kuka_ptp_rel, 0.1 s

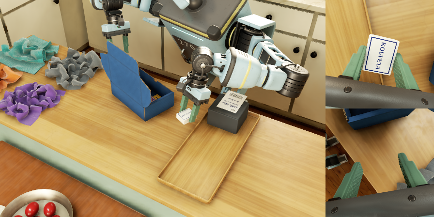R joints 145 60 -91 132 105 -76 -8, 411 -180 119, 21 31 -93, 97 -18 16, 60. L joints 134 59 -83 109 92 -93 38, 525 295 117, 25 -4 -97, -22 -98 -1, 44. Torso joints 337. Base. Camera 1298 907 987, -55 -52 -65, -68 73 -1

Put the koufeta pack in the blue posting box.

R: PTP_REL {A1 0.03, A2 -0.03, A3 0.03, A4 -0.06, A5 0.05, A6 -0.04, A7 -0.02}
L: PTP_REL {A1 1.16, A2 -0.98, A3 -0.54, A4 3.34, A5 0.60, A6 0.00, A7 4.78}
L: GRIP(41.3)
